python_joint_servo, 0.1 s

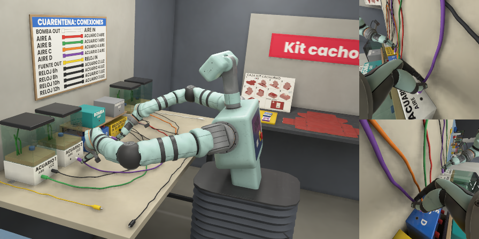R joints 95 52 -89 80 106 -31 -59, 686 -109 849, 66 -8 -74, -8 98 -17, 0, tips 13 32 105, 14 48 106, 6 38 54. L joints 77 60 -65 82 103 -45 -63, 683 198 850, 66 11 -74, 2 98 17, 0, tips 13 -30 104, 14 -47 106, 6 -38 54. Torso joints 163. Base. Camera -128 1346 1501, 30 -91 -30, -94 -33 7
right.servo_j([1.664, 0.908, -1.562, 1.390, 1.843, -0.544, -1.025])
right.gripper.move(0.000)
right.move_thumb(0.013, 0.032, 0.105)
right.move_index(0.014, 0.048, 0.106)
right.move_middle(0.006, 0.038, 0.054)
left.servo_j([1.352, 1.050, -1.131, 1.437, 1.791, -0.780, -1.092])
left.gripper.move(0.000)
left.move_thumb(0.013, -0.030, 0.104)
left.move_index(0.014, -0.047, 0.106)
left.move_middle(0.006, -0.038, 0.054)
torso.move(0.163)
base.move(0.000, 0.000, 0.000)

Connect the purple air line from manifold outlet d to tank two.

right.servo_j([1.628, 0.899, -1.528, 1.341, 1.889, -0.558, -1.105])
right.move_thumb(0.013, 0.038, 0.102)
right.move_index(0.015, 0.040, 0.103)
left.servo_j([1.345, 1.031, -1.120, 1.391, 1.818, -0.786, -1.140])
left.move_thumb(0.014, -0.038, 0.102)
left.move_index(0.015, -0.038, 0.103)
